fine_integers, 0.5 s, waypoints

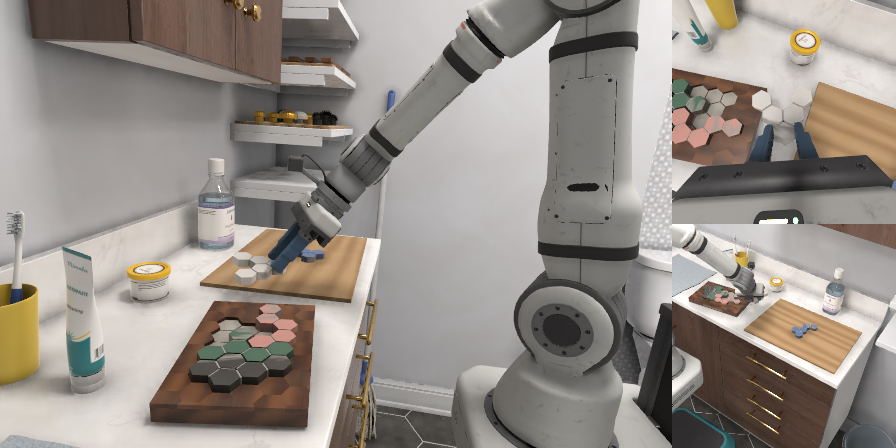R 482 -130 978, 60 17 -78, 41 -90 12, 29. Camera 306 523 1213, 12 -96 -24, -99 -14 6
48193,-13035,97831,-28568,-6790,-10341,2942

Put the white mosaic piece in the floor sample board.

49952,-9195,98025,-24262,-14513,-8880,1942
